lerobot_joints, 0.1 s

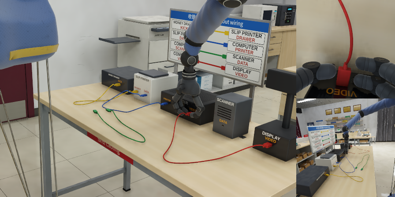R joints 81 43 -113 95 -58 -13 53, 750 -294 840, 7 0 -100, 4 100 0, 28, tips 0 -26 158, 15 24 160, -15 24 160. Torso joints 890. Base. Camera -562 -1204 1426, 72 63 -31, 67 -74 4
{"j1.pos": 80.7, "j2.pos": 42.7, "j3.pos": -113.3, "j4.pos": 94.9, "j5.pos": -58.2, "j6.pos": -12.8, "j7.pos": 53.0, "grip.pos": 18, "thumb_x.pos": 0.0, "thumb_y.pos": -26.0, "thumb_z.pos": 158.4, "index_x.pos": 15.2, "index_y.pos": 24.5, "index_z.pos": 160.2, "middle_x.pos": -15.2, "middle_y.pos": 24.5, "middle_z.pos": 159.9, "t1.pos": 889.9, "forward.pos": 0.0, "left.pos": 0.0, "turn_left.pos": 0.0}

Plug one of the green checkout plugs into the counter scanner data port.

{"j1.pos": 81.4, "j2.pos": 43.2, "j3.pos": -113.0, "j4.pos": 96.1, "j5.pos": -59.2, "j6.pos": -12.8, "j7.pos": 53.6, "grip.pos": 18, "thumb_x.pos": 0.0, "thumb_y.pos": -25.8, "thumb_z.pos": 158.5, "index_x.pos": 15.2, "index_y.pos": 24.6, "index_z.pos": 160.2, "middle_x.pos": -15.2, "middle_y.pos": 24.2, "middle_z.pos": 159.9, "t1.pos": 890.0, "forward.pos": 0.0, "left.pos": -0.1, "turn_left.pos": 0.0}
